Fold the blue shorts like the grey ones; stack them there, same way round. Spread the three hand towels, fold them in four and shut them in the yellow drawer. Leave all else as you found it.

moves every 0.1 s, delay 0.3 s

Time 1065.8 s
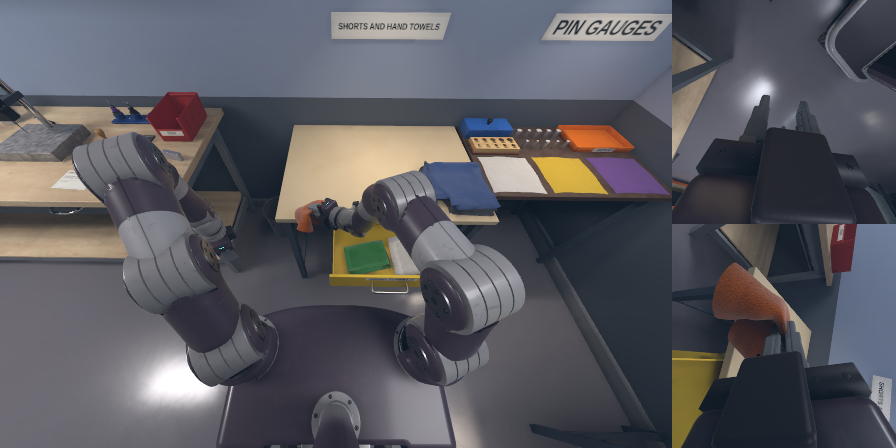C556 R481659378432545558467411530010e531571314 L413674341500600500549500413040e427554315 E500556

R502500486500486500500
R503501486500486500500
R503501486500485500500
R503501486500486500500
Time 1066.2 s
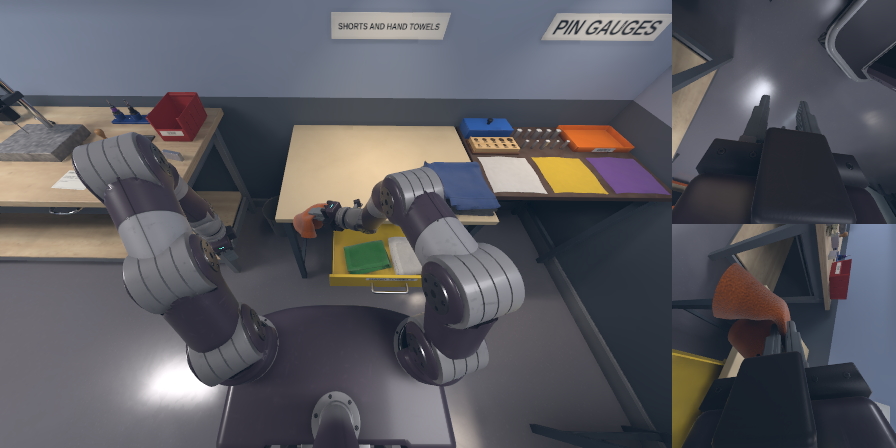C556 R482659372422544543462410523010e535571316 L413674341500600500549500413040e427554315 E500556

R503501487501486500500
R502502487501486500500
R503503489501486500500
R503505490500486500500
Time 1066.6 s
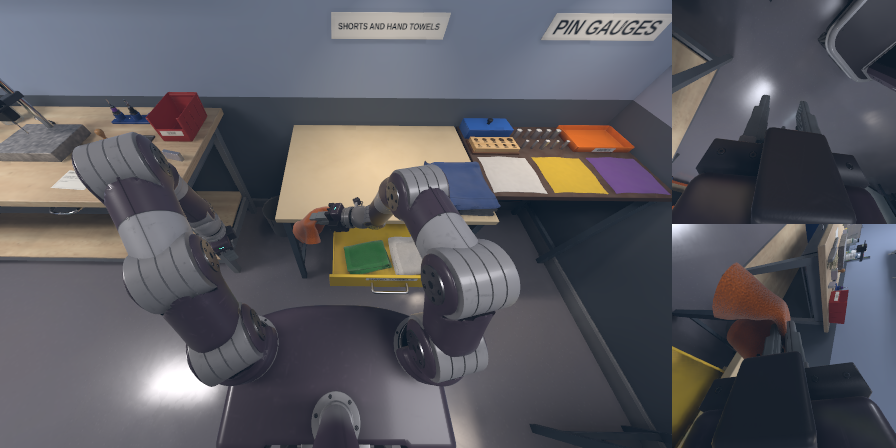C556 R483659366414544527458410515009e539572320 L413674341500600500549500413040e427554315 E500556

R503508492500486500500
R503509493500489500500
R502507495501492500500
R501504497501495500500
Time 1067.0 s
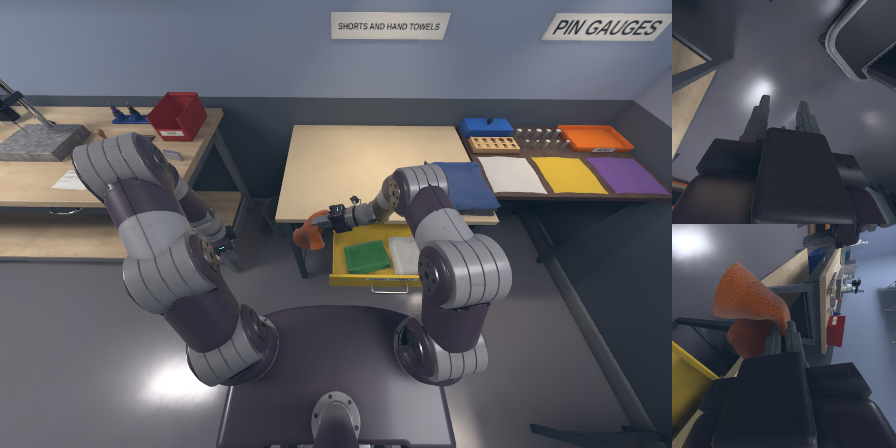C556 R483661362411544509456410506009e541575323 L413674341500600500549500413040e427554315 E500556

R501501498501498500500
hold
hold
hold
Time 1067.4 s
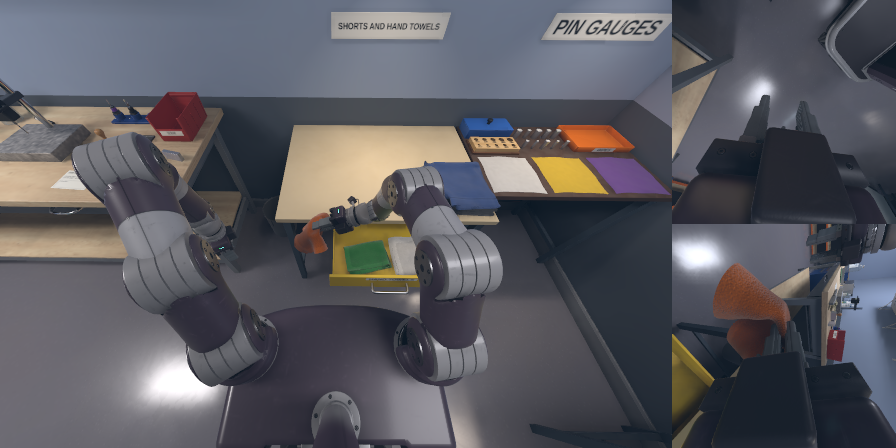C556 R484664361410544500456410501009e541579326 L413674341500600500549500413040e427554314 E500556

hold
hold
hold
hold
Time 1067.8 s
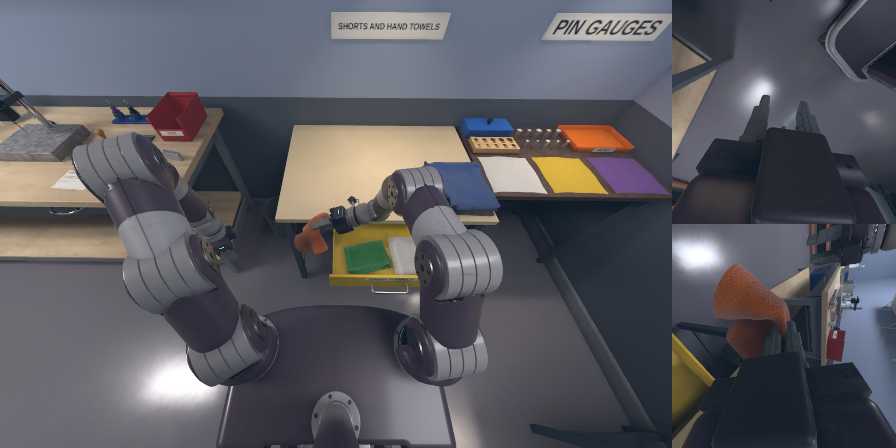C556 R484664361410544500456410501009e541579327 L413674341500600500549500413040e427554314 E500556

R501503500
R501509500
R501515500502500501500
R501519500
R501520500
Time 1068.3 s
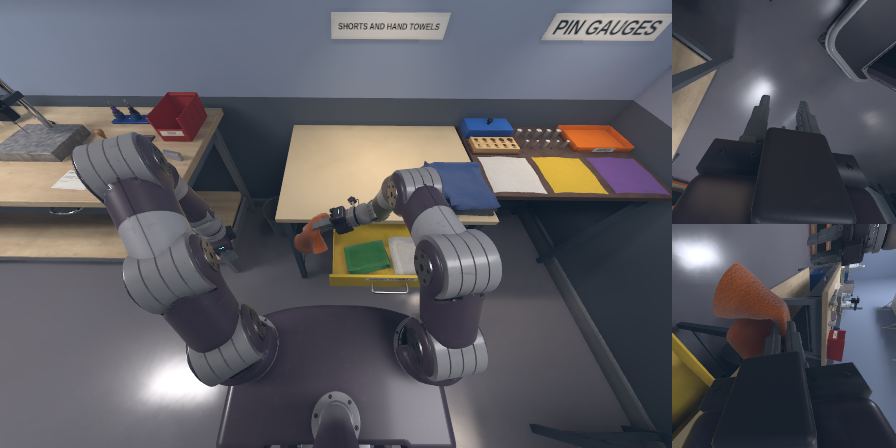C556 R484665361410544500456410501009e541579327 L413674341500600500549500413040e427554315 E500556

R501520500501500501500
R502521499
R504521500501500501500
R506520500501500501500
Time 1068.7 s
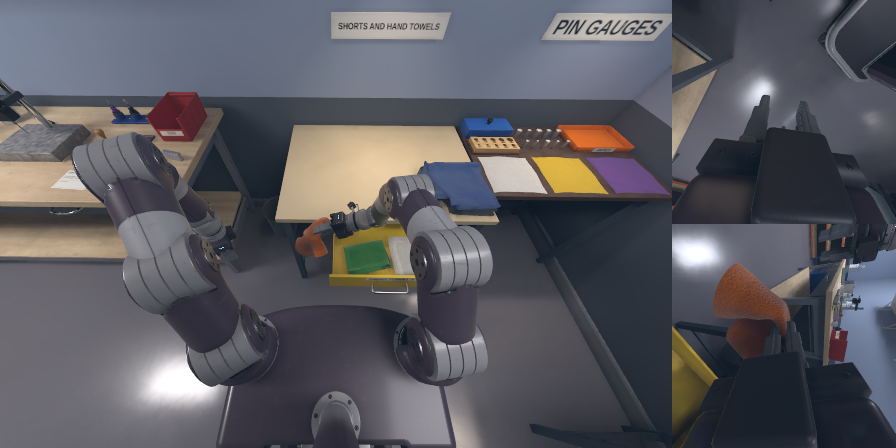C556 R484673361410543501457410500009e541586329 L413674341500600500549500413040e427554314 E500556

R508519499
R510516499
R512514499
R517512499
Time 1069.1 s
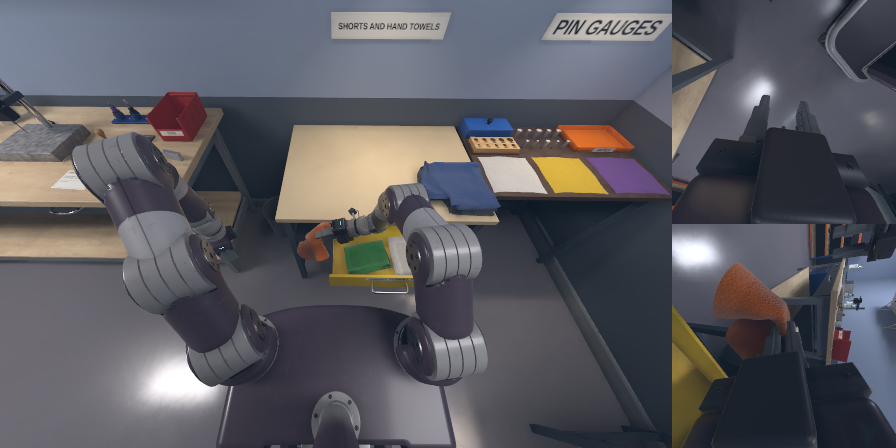C556 R485683361409541501459409500009e542595331 L413674341500600500549500413040e427554314 E500556

R520511499
R521510499
R521508499
R521507499
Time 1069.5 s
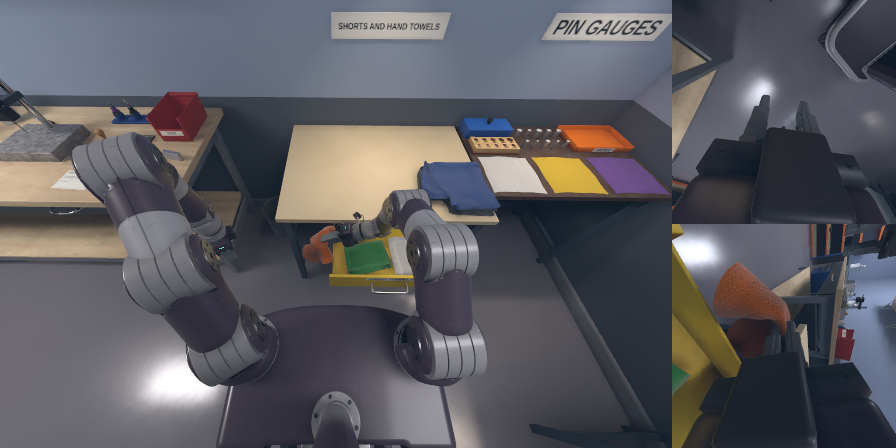C556 R491689361409541501459409500009e545601333 L413674341500600500549500413040e427554314 E500556

R521507499500500499500
R521507499
R521506499501500498500
R520508499
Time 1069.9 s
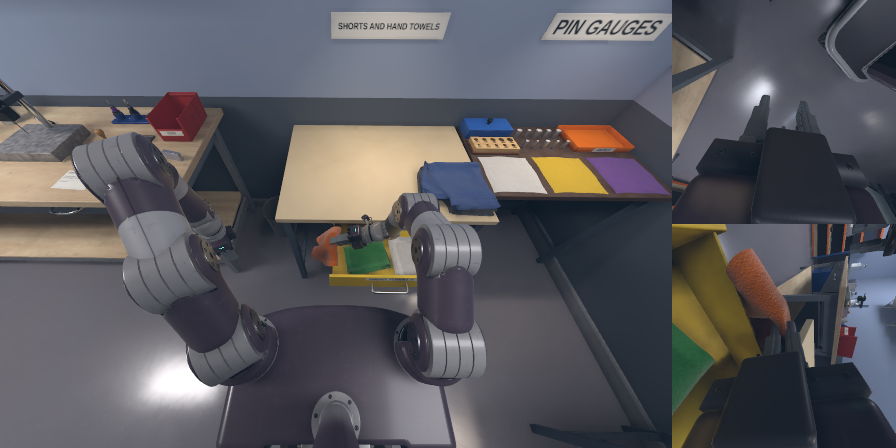C556 R500693361409541501459409500009e551605333 L413674341500600500549500413040e427554314 E500556

R519509499501499497500 L500499499
R516508500
R513506499500500498500
R507503499
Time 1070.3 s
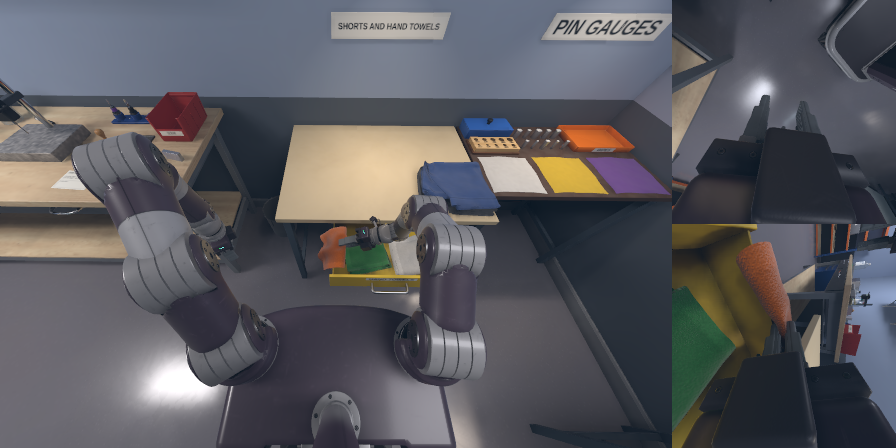C556 R508696361410543501457410500009e557607333 L413674341500600500549500413040e427554314 E500556

hold
hold
hold
R500499499500500499500
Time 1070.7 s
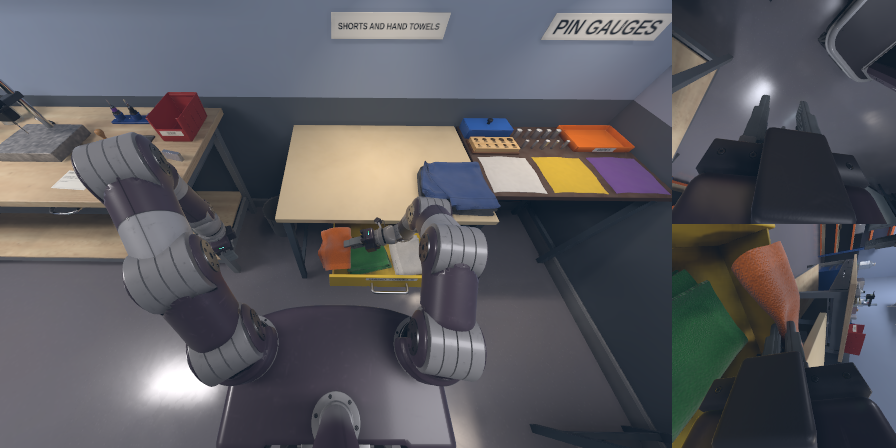C556 R512698361411545501455411500009e560609333 L412674341500600500549500413040e427554314 E500556

hold
hold
hold
R501499500
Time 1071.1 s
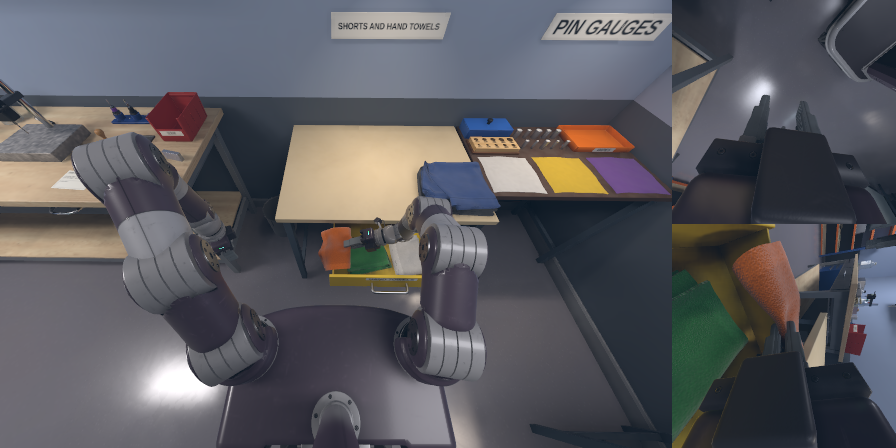C556 R512698361411546501454411500009e560609333 L412674341500600500549500413040e427554314 E500556

hold
hold
hold
hold
hold
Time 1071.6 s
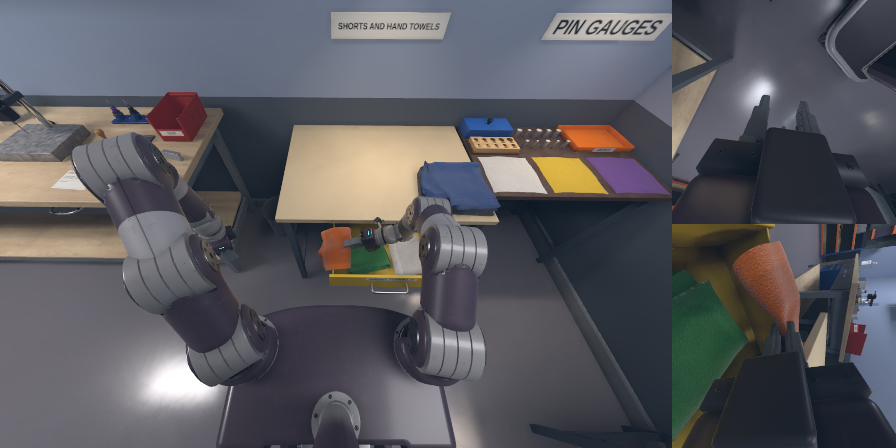C556 R512698361411546501454411500009e560608333 L412674341500600500549500413040e427554314 E500556

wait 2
R503502499501500499500
R506505499501500498500
R509509499500500496500
R511512500500500495500
R511513500500500495500
R511513500500500495500
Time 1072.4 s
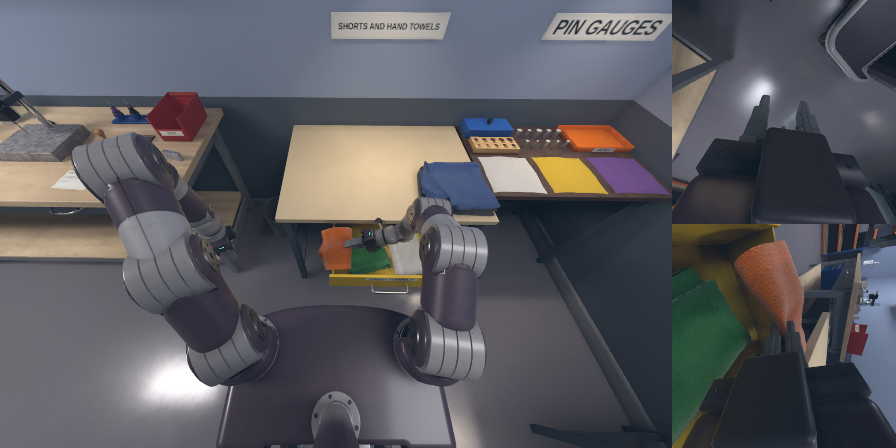C556 R514700361412547501453412500009e561609333 L412674341500600500549500413040e427554314 E500556

R511513500500500495500
R511513500500500495500
R511513500500500495500
R511513500500500495500
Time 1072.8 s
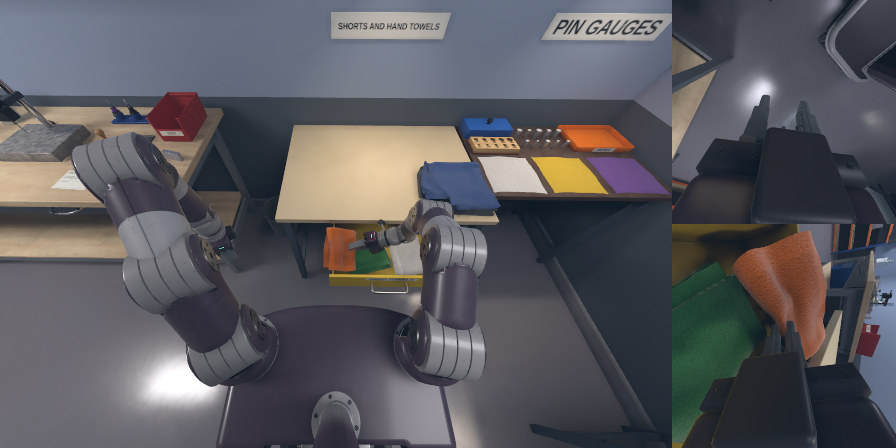C556 R518706361415552501448415501009e562612333 L412674341500600500549500413040e427554314 E500556

R512511499500500496500
R513510499501500496500
R514509500501500495500
R515508500500500495500
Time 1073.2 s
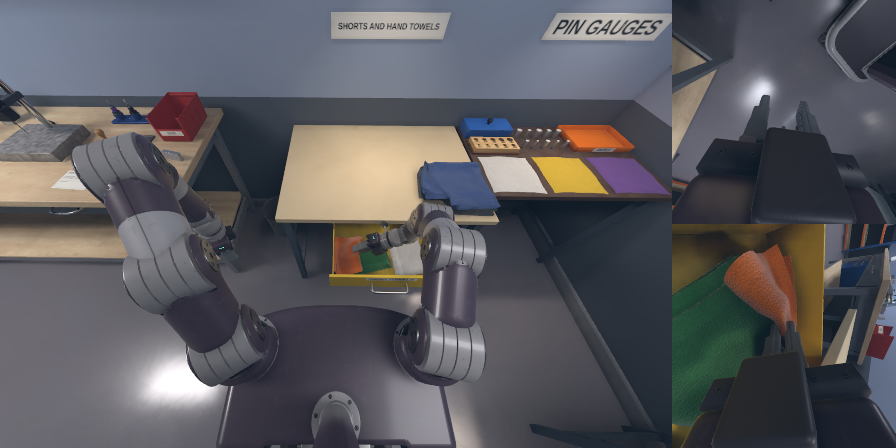C556 R522711361418557501443418501009e564615333 L412674341500600500549500413040e427554314 E500556

R516505500
R516504500500500497500
R516503500500500497500
R516502500500500496500
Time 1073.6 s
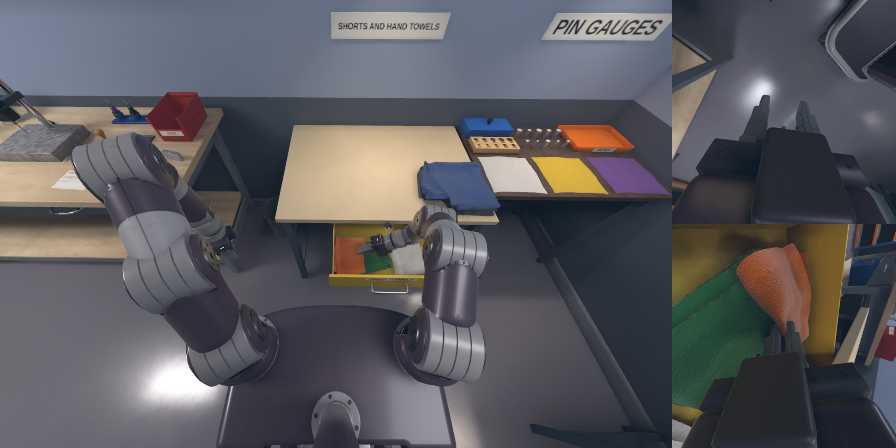C556 R528715362421561501439421501009e567617333 L412674341500600500549500413040e427554314 E500556

R514501499
R511500499
hold
hold
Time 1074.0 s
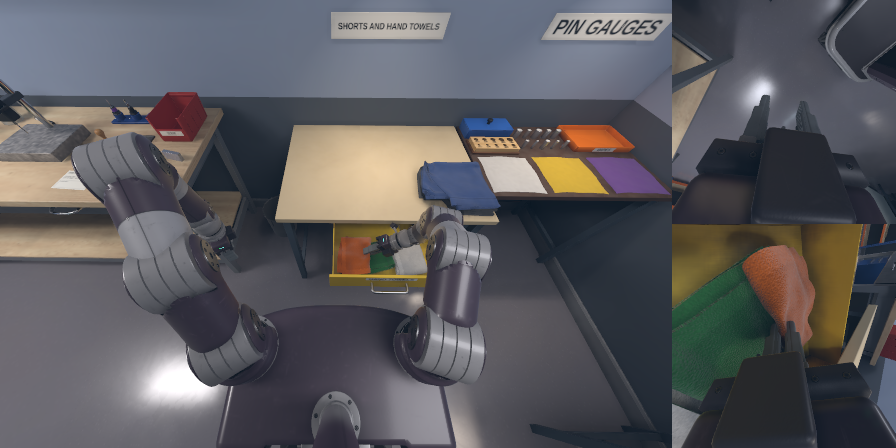C556 R535716362423564501436423501009e570617332 L412674341500600500549500413040e427554314 E500556

hold
hold
hold
hold
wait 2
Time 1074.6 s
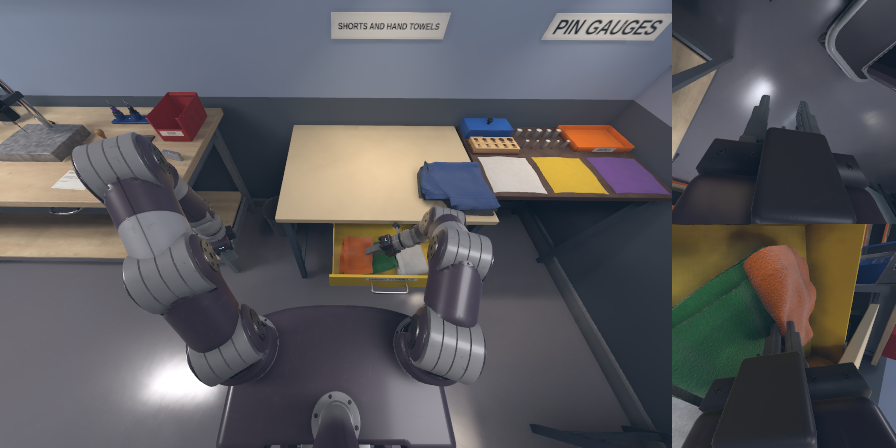C556 R537716362423564501436423501009e572617332 L412674341500600500549500413040e427554314 E500556

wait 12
R503501500501500498500
R505503500501500497510
R504502500500500496509
R500499499500500495522
R496496499500500493500
R494494499500500491516
R494494499500500489500
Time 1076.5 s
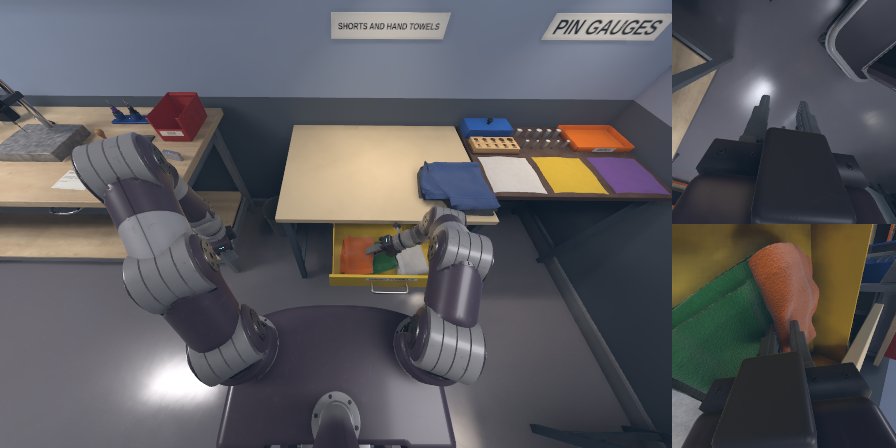C556 R538717362425566501434425501019e572617332 L412674341500600500549500413040e427554314 E500556

R497496499500500488508
R502497500500500488500
R507498500500500489500
R512497500500500490500
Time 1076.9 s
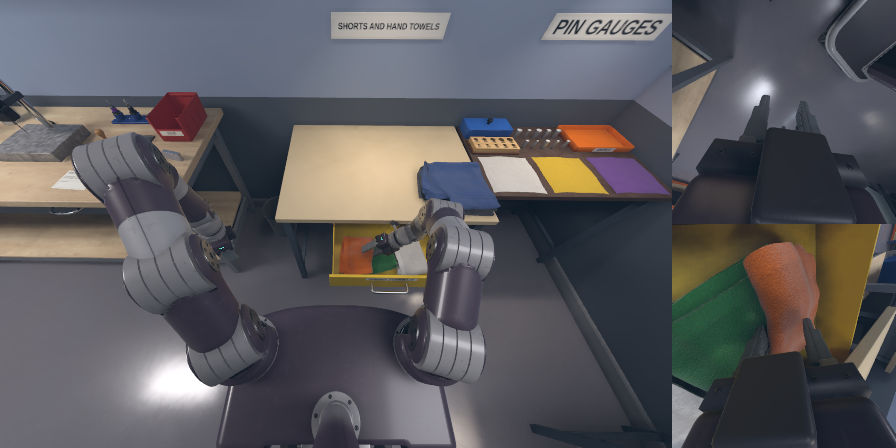C556 R536716362434575501425434501052e567609333 L412674341500600500549500413040e427554314 E500556

R516497499500500492500e500491498
R518495499500499495500e504493496
R518492498500500497500
R519487500500500498500
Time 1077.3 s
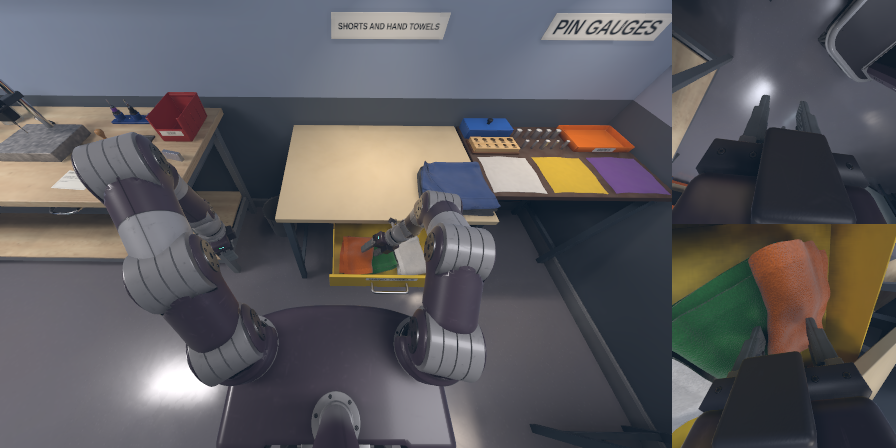C556 R539715362447585501415447501060e564603333 L412674341500600500549500413040e427554314 E500556

R518483499
R517478499
R515476499
R510484499
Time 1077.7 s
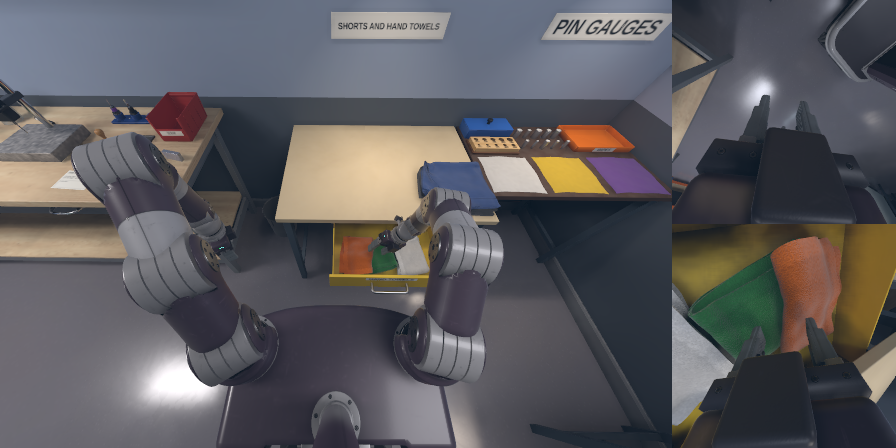C556 R546712362452588501412452500060e567599332 L412674341500600500549500413040e427554314 E500556

hold
R500499499
hold
hold
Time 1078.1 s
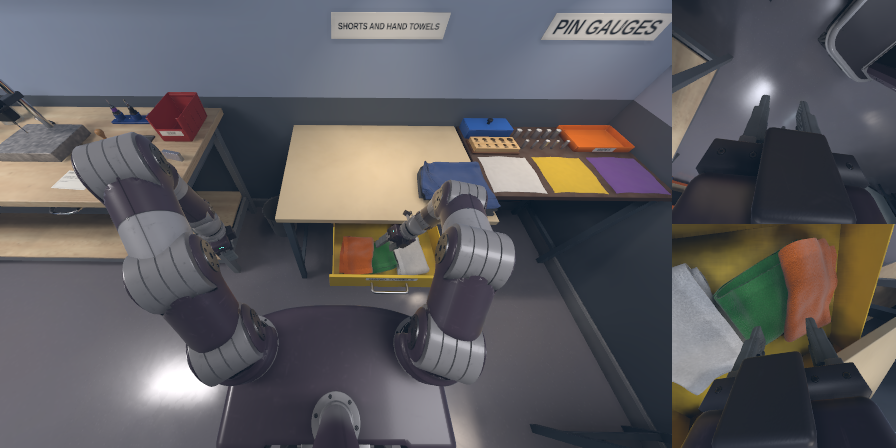C556 R552704362452588501412452500060e570592330 L412674341500600500549500413040e427554315 E500556

R501497499500503500500
R502494498500507501496
R503490497500511501500
R504488497500513501497
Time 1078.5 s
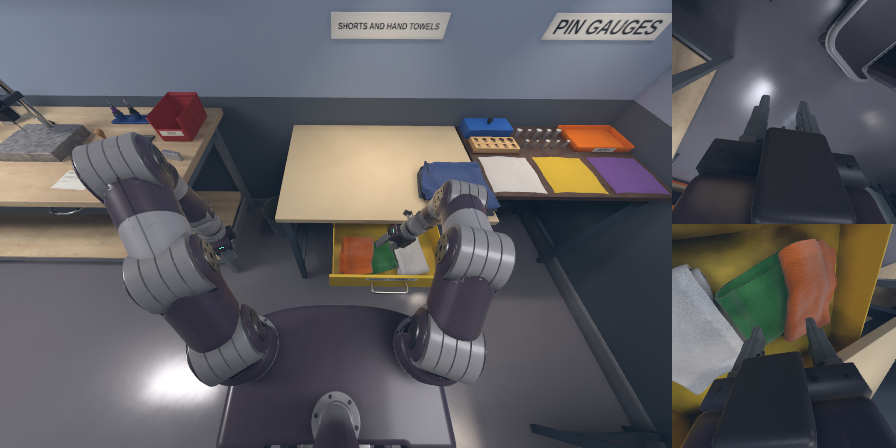C556 R552704362452588501412452500060e570592330 L412674341500600500549500413040e427554314 E500556

R504489497500514501500
R504490496500514501500
R504491496500515501500
R503492495500515501496
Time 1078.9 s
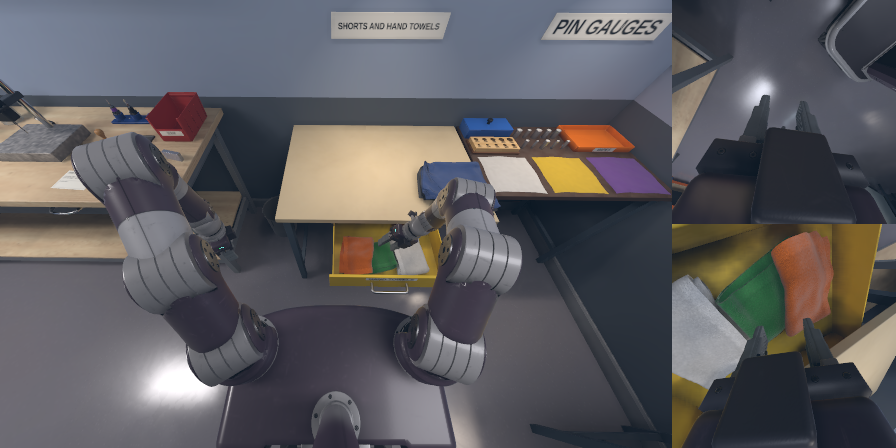C556 R553700361452587507414451513053e571588327 L412674341500600500549500413040e427554314 E500556

R503495495500514501500
R502496494500514500500
R502497494500514500500
R502497493500515500496
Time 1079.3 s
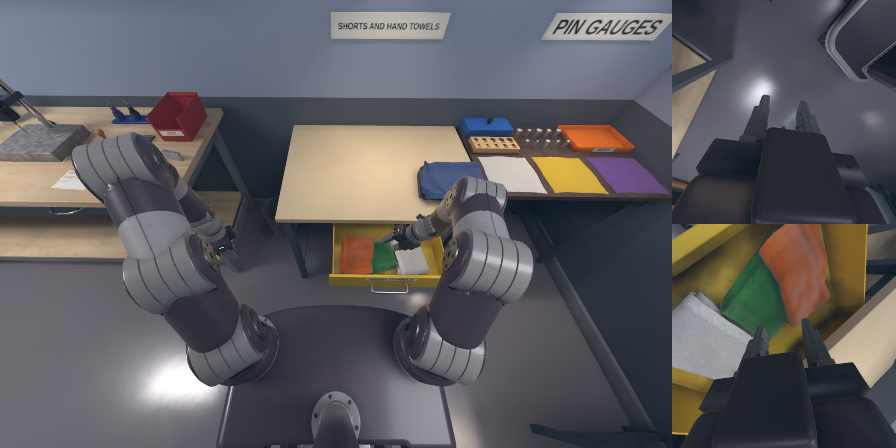C556 R555697360454587518419450531049e572583323 L412674341500600500549500413040e427554315 E500556

R502497492500515500500
R501497491500514500500
R501497491500514500500
R502498491499514500496
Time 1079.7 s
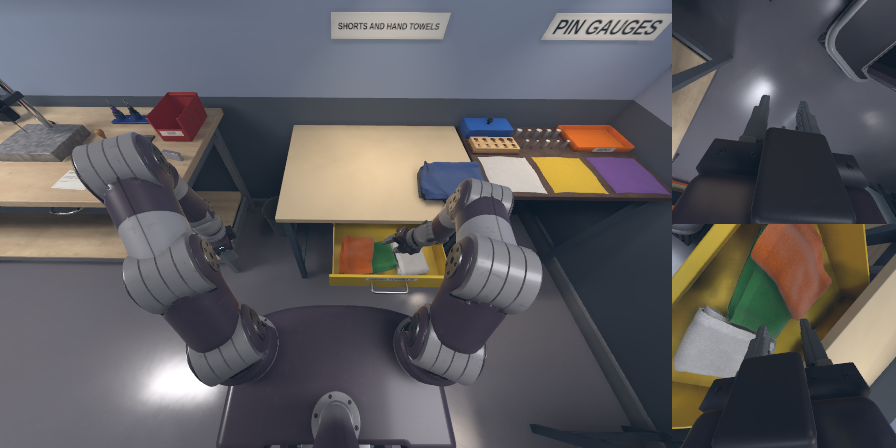C556 R556696358458587527427450547045e571581319 L412674341500600500549500413040e427554315 E500556

R502498490499515499500
R501499490500515499500
R501499490500514500500
R501499489498514500500
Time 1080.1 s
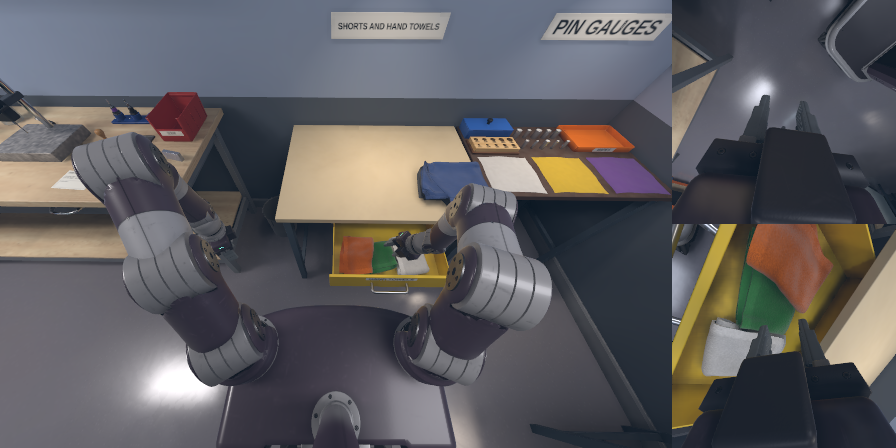C556 R556695355465587535439451562041e569579314 L412674341500600500549500413040e427554315 E500556

R501499489497514499500
R501500489496514498497
R501500488496513499500e491497493
R501500487496513499500e493496496
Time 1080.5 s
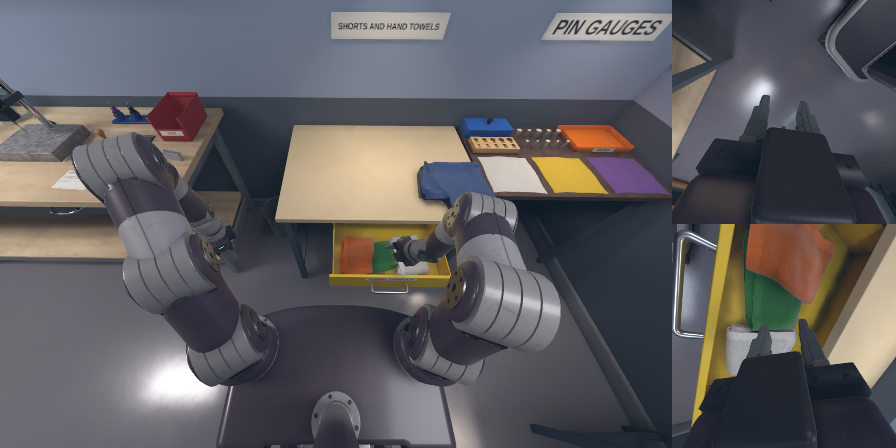C556 R557695351474588540453452574041e565578308 L412674341500600500549500413040e427554315 E500556

R501500487496514499500e492495497 Le499499501
R501500486496514498496e491495496 Le500500499
R501501484495514498500e491497493
R501501482495514499500e492497492
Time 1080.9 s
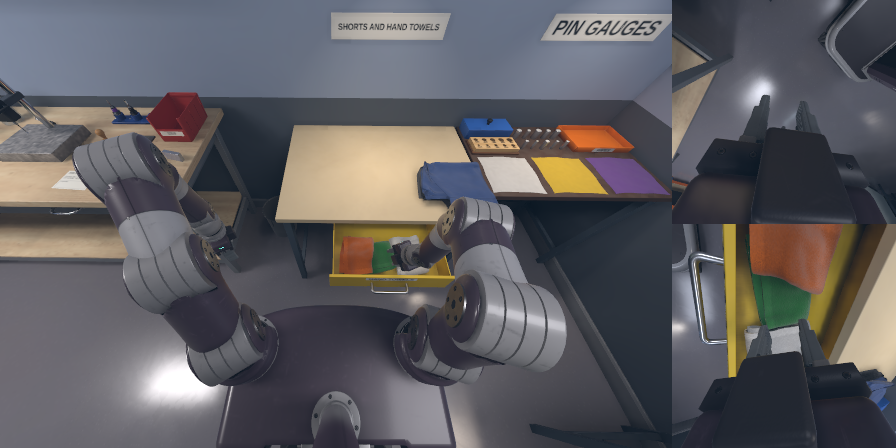C556 R557695346484590539468457585041e562576304 L412675341500600500549500413040e427554315 E500556

R501501478494512499500e494495496 Le500500499
R501502474492511499500e495496498
R501505469490509499500e497496502 Le500500499
R502509465489508499500e499499506
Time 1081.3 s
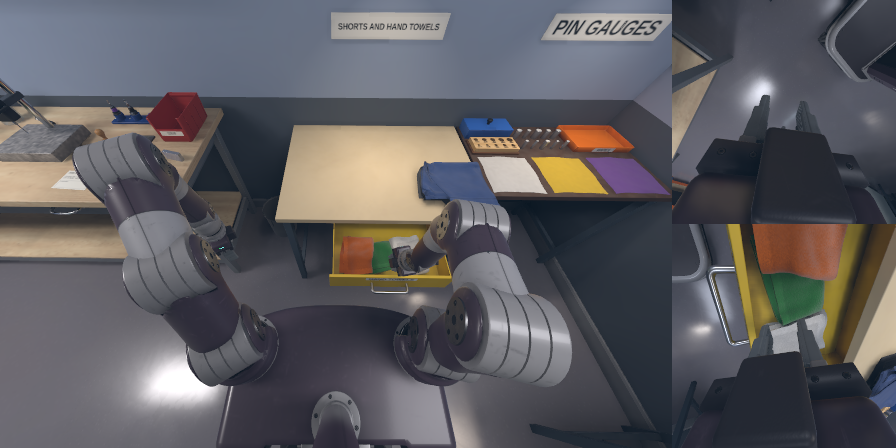C556 R558696340494593536486464592037e558574302 L412674341500600500549500413040e427554315 E500556

R501516468491505500500e502507513 Le500500500
R501522476494503500500e504516517
R501527485e505524522
R501530491e505529526
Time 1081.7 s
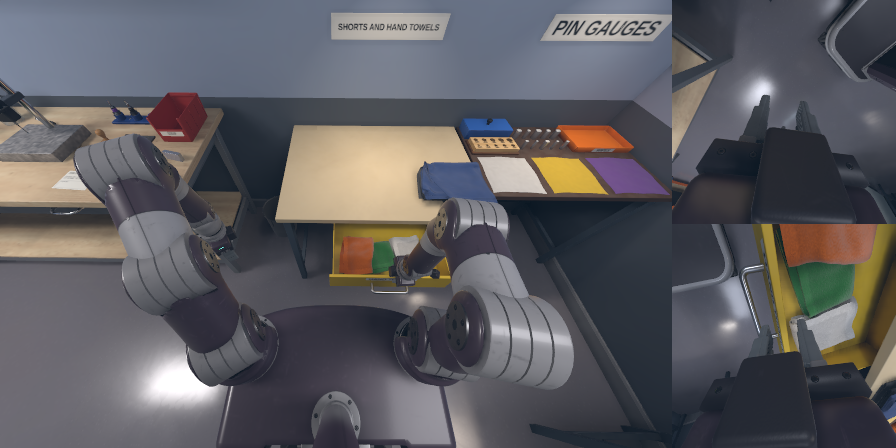C556 R558698328499597523499477597037e557573302 L412675341500600500549500413040e427554315 E500556

R500527495501500500500e504529521 Le499499502
R500520498e502522512
R500510499
R500503499501500500500
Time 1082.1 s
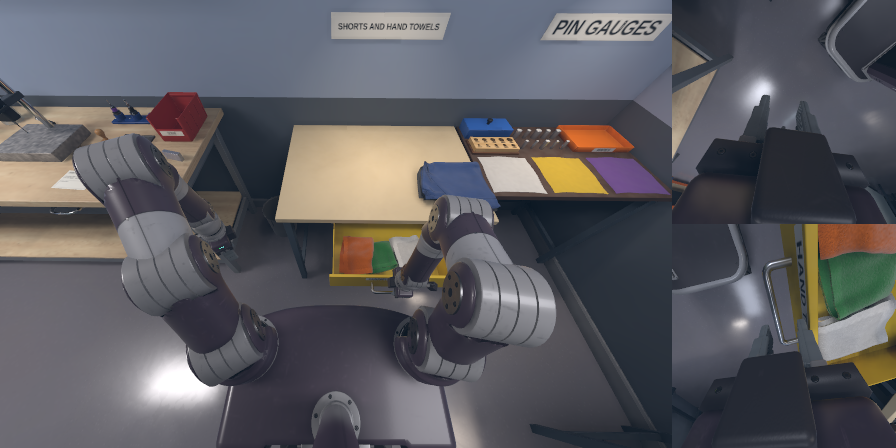C556 R558708320500598518501482598037e559582311 L412674341500600500549500413040e427554314 E500556

hold
hold
hold
hold
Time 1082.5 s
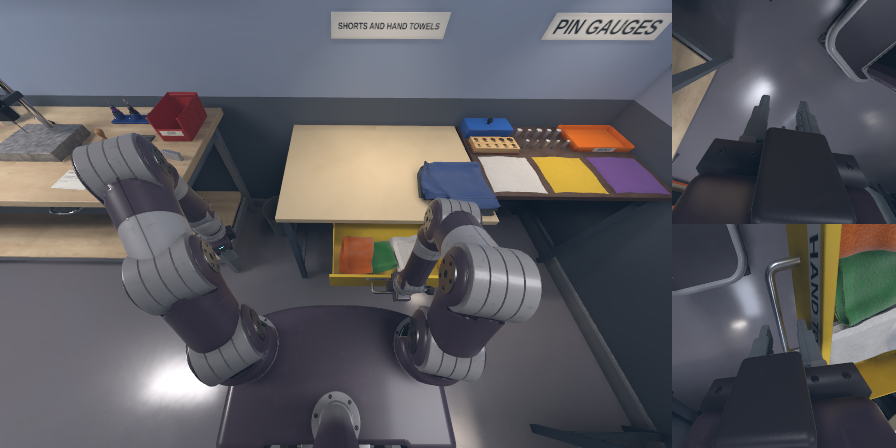C556 R558714320500598519501481598037e559588314 L412674341500600500549500413040e427554314 E500556

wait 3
R500509499501500500500
R500518498502500499497
R501519499502499499500
R501515501502499500488
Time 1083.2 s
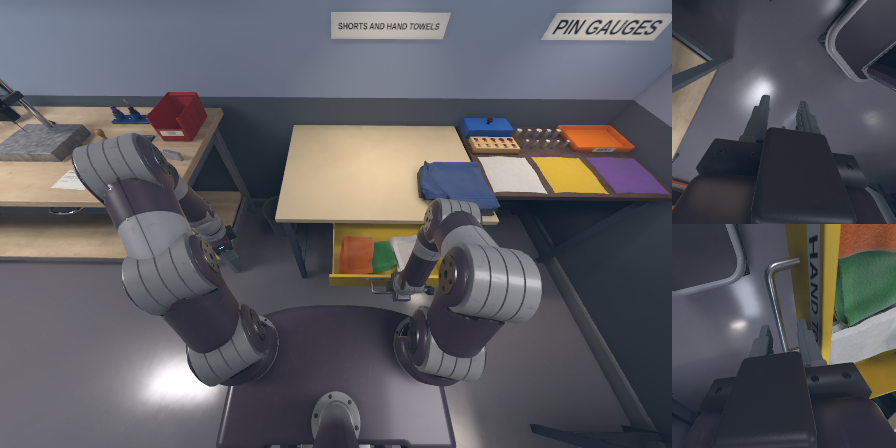C556 R558714320500598519501481598037e559588314 L412674341500600500549500413040e427554314 E500556

R500510501502500500500
R500506501
R500503500
hold
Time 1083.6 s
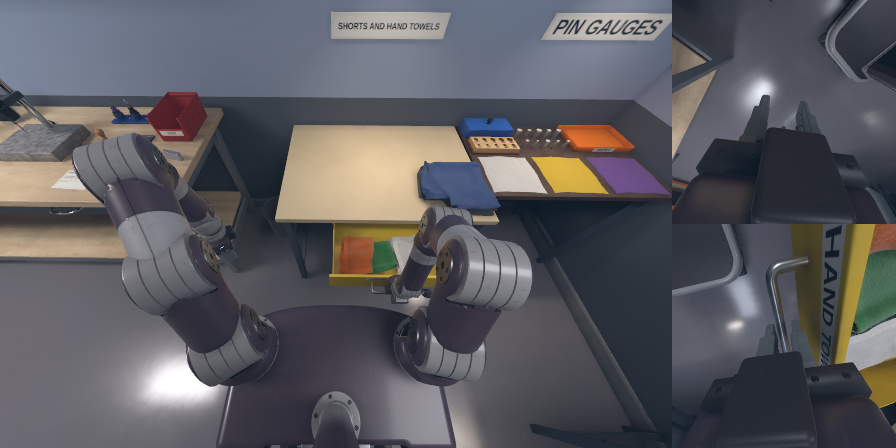C556 R558721320500598522500478598022e560596316 L412674341500600500549500413040e427554314 E500556

hold
R500499499500500500478
hold
hold
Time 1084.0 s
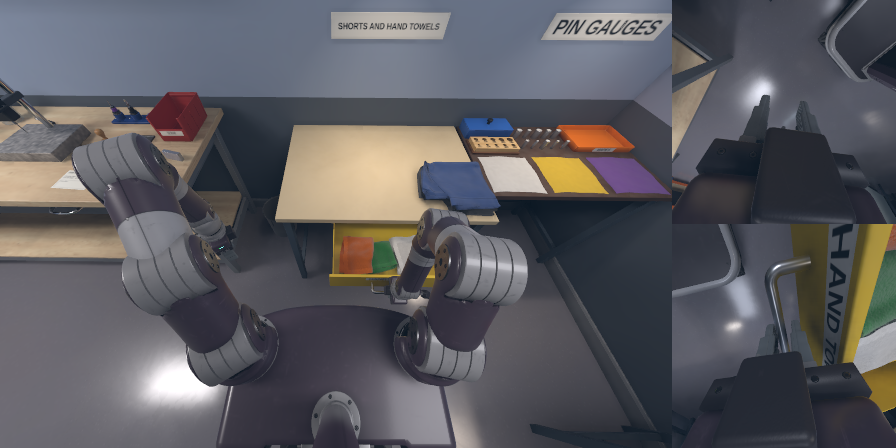C556 R558723321501597523500477597022e559598316 L412674341500600500549500413040e427554314 E500556

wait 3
R500499503501500500500
R500499510503500500500
R500499519505500500500
R500498530508500500500
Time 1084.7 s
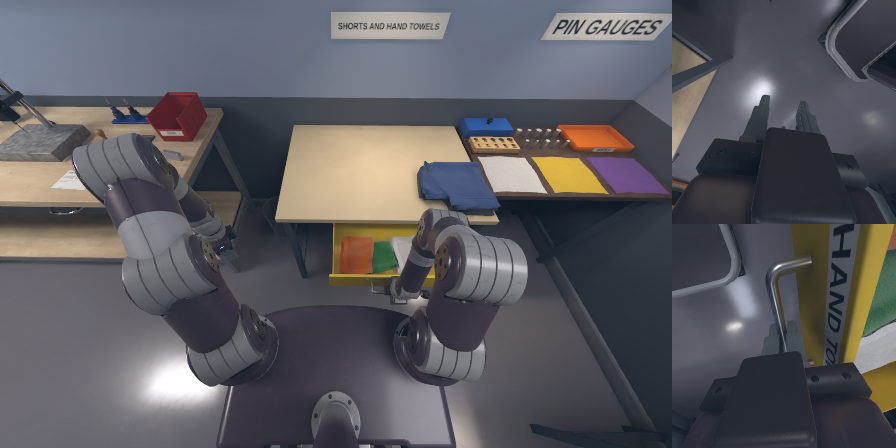C556 R558723321501597522501478597012e559598316 L412674341500600500549500413040e427554315 E500556

R500498534509499501500
R500498536510499501500
R500498536510499500500
R500497535509500500500
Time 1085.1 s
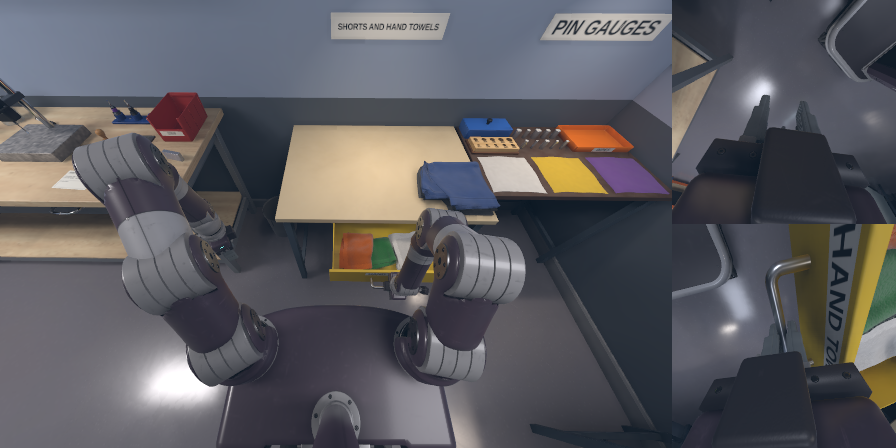C556 R558723328501596528501472596012e559599317 L412674341500600500549500413040e427554315 E500556

R500497535509500500500
R500497535510500500500
R499497535510500500500
R499497535510500500500
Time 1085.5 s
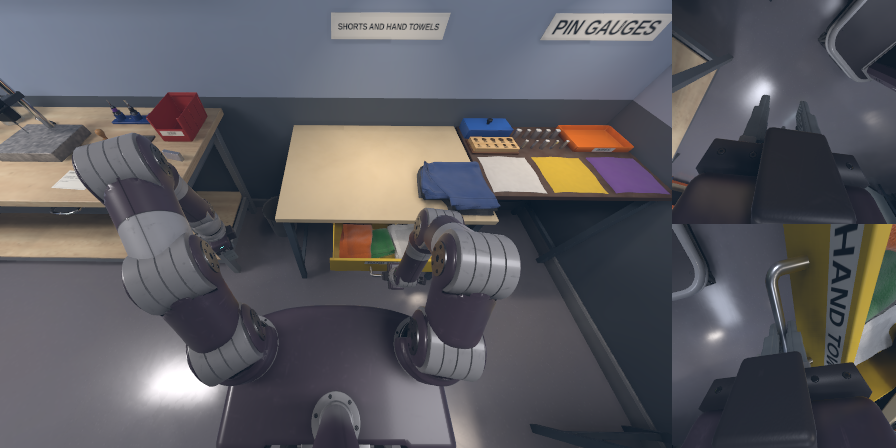C556 R558723340500593538501462593012e558600319 L412674341500600500549500413040e427554315 E500556

R499497535510500500500
R499497534510500499500
R499497535510500499500
R499496534509499500500
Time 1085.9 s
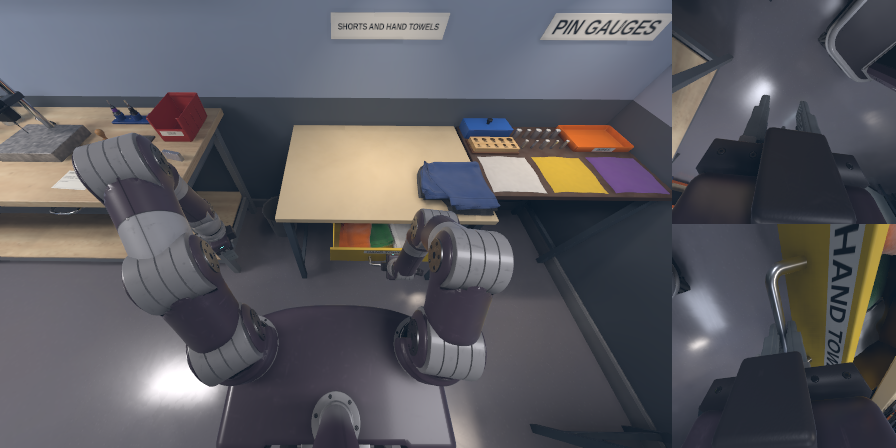C556 R558723353500588548501452588012e557603320 L412674341500600500549500413040e427554315 E500556

R499496534509499500500
R499496534509499500500
R499496533509500500500
R499496533509500500500
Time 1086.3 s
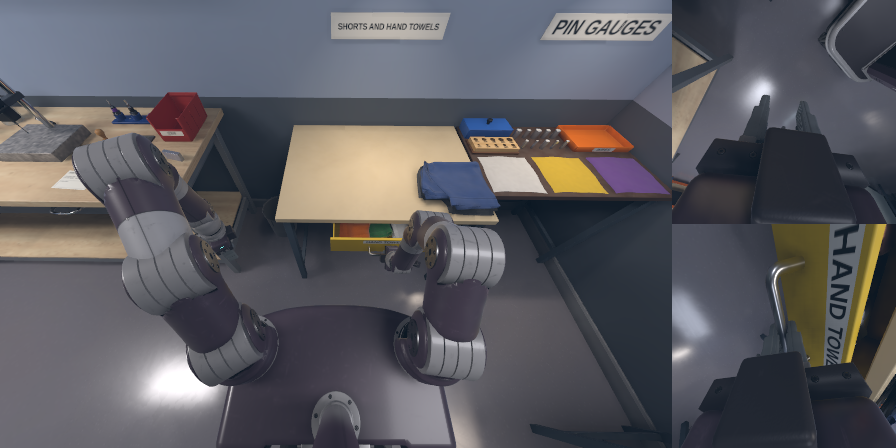C556 R559723365501582558501442582012e557607322 L412674341500600500549500413040e427554315 E500556

R499496530508501500500
R500496526507501500500
R500496518505501500500
hold
